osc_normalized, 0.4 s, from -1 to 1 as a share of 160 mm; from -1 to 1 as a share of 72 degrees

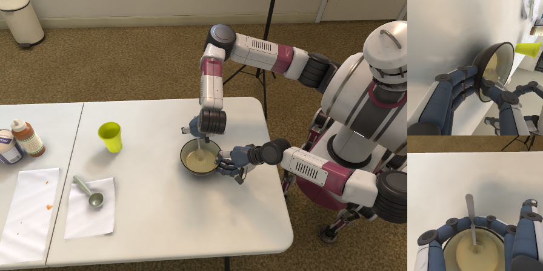R 570 -449 99, -29 -48 -83, -81 58 -6, 3, tips 0 -16 129, 23 92 138, 0 5 131, -23 90 138. L 606 -311 56, 24 -66 -71, 24 -67 70, 2, tips 0 12 145, 23 -5 145, 0 -8 146, -23 -6 146. Camera 1088 12 967, -47 -39 -79, -66 75 2

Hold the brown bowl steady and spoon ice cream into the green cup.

[0.047, 0.062, -0.077, 0.057, -0.045, 0.002, 1.00, 0.000, 0.000, 0.000, 0.000, 0.000, 0.000, 0.000, 0.000, 0.000, 0.000, 0.000, 0.000, -0.001, -0.001, 0.000, 0.000, 0.000, 0.000, 1.00, 0.000, 0.000, 0.000, 0.000, 0.000, 0.000, 0.000, 0.000, 0.000, 0.000, 0.000, 0.000]
